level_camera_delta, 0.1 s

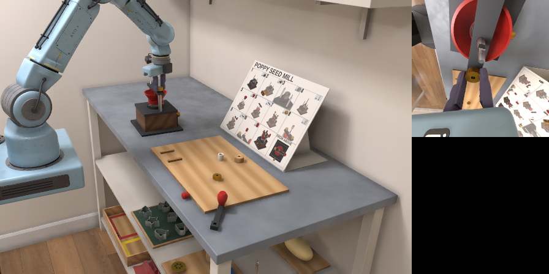R -159 461 1521, 0 100 1, 64 0 77, 24. Camera 644, 1 40 92, 100 -2 0

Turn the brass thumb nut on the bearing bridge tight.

R505501495500555498476
